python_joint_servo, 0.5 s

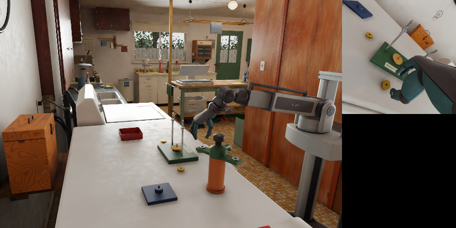R joints -9 98 108 -11 -65 11, 703 91 1019, -1 -8 -100, 100 -3 -1, 42, tips 15 19 122, 24 76 123, 6 76 123, -9 31 78, -19 32 71. Torso joints 618. Base. Camera 1054 1158 1414, -18 -95 -25, -98 18 2
arm.servo_j([-0.164, 1.712, 0.108, -0.198, -1.127, 0.200])
arm.gripper.move(0.042)
arm.move_thumb(0.015, 0.019, 0.122)
arm.move_index(0.024, 0.076, 0.123)
arm.move_middle(0.006, 0.076, 0.123)
arm.move_ring(-0.009, 0.031, 0.078)
arm.move_little(-0.019, 0.032, 0.071)
torso.move(0.618)
base.move(0.000, 0.000, 0.000)

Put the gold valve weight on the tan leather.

arm.servo_j([-0.160, 1.670, 0.106, -0.200, -1.085, 0.205])
arm.move_index(0.024, 0.077, 0.123)
arm.move_middle(0.006, 0.077, 0.123)
arm.move_ring(-0.009, 0.032, 0.078)
arm.move_little(-0.018, 0.032, 0.071)
